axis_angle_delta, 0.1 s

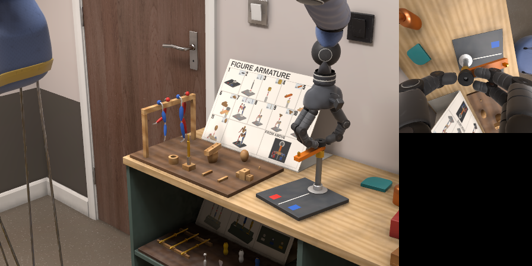R 766 -552 157, 0 0 -100, -83 56 0, 32, tips 0 -28 159, 15 26 160, -15 26 160. Base. Camera -769 -1289 825, 75 56 -35, 60 -80 -1

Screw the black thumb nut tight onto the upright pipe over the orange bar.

position: 0.1 0.1 0.1; rotation: 0.00 -0.02 1.00 26.0; gripper: 3.2; thumb: 0.0 0.0 0.0; index: 0.0 0.0 0.0; middle: 0.0 0.0 0.0
base: 0.0 0.0 0.0
